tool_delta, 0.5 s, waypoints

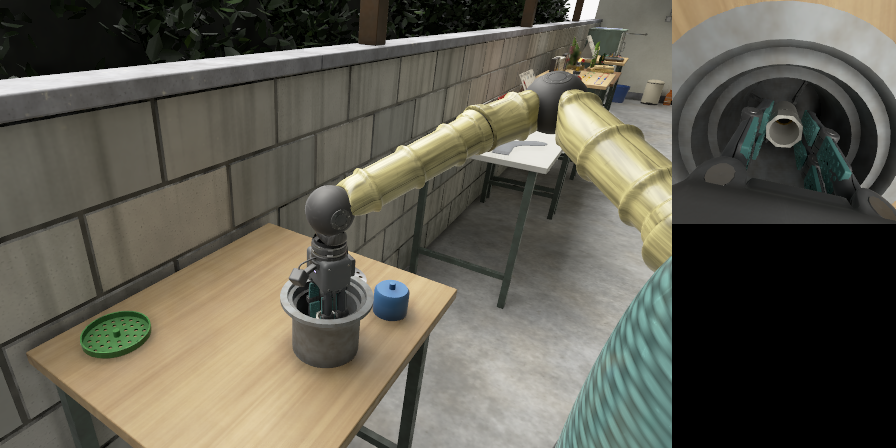R 2 557 709, 0 100 0, -46 0 89, 38. Camera 622, 2 44 90, 100 -4 0

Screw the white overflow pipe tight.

R501500500500500615490
